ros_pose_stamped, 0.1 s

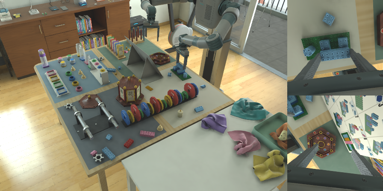R 578 -170 1017, 0 0 -100, 80 -60 0, 112. L 443 112 848, 0 0 -100, -8 -100 0, 95. Base. Camera 1712 1479 2024, -42 -65 -64, -84 54 0
right_pose: {position: {x: 0.5777, y: -0.1700, z: 1.0174}, orientation: {x: -0.895, y: -0.447, z: 0.000, w: 0.002}}
right_gripper: {position: 0.1117}
left_pose: {position: {x: 0.4426, y: 0.1117, z: 0.8476}, orientation: {x: -0.999, y: 0.041, z: -0.001, w: 0.001}}
left_gripper: {position: 0.0945}
base: {forward: 0.0000, left: 0.0000, turn_left: 0.000}

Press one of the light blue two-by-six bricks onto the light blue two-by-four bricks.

right_pose: {position: {x: 0.5784, y: -0.1699, z: 1.0168}, orientation: {x: -0.895, y: -0.447, z: 0.001, w: 0.002}}
left_pose: {position: {x: 0.4426, y: 0.1120, z: 0.8370}, orientation: {x: -0.999, y: 0.040, z: 0.000, w: 0.000}}
left_gripper: {position: 0.0846}
base: {forward: 0.0001, left: -0.0001, turn_left: 0.000}
